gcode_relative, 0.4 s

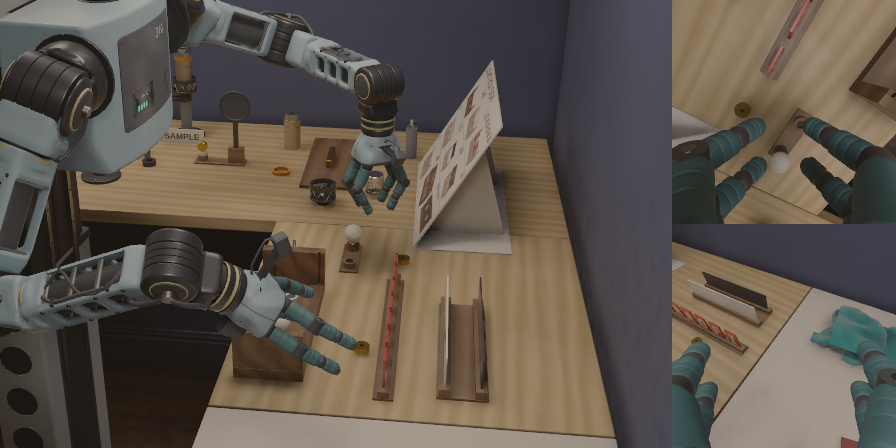R 451 -322 228, 67 47 -57, 57 -82 0, 112, tips 19 -66 131, 19 66 131, -19 66 131, -19 -66 131. L 439 237 150, 0 0 -100, -81 -59 0, 29, tips 19 22 131, 19 -22 131, -19 -22 131, -19 22 131. Base. Camera 668 -1361 895, -17 88 -44, 98 19 1

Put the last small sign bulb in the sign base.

T1 G91 G1 X-0.1 Y0.3 Z0.1
T2 G91 G1 X-40.3 Y61.5 Z-30.0 A0.1 B-0.4 C24.6 S28.3
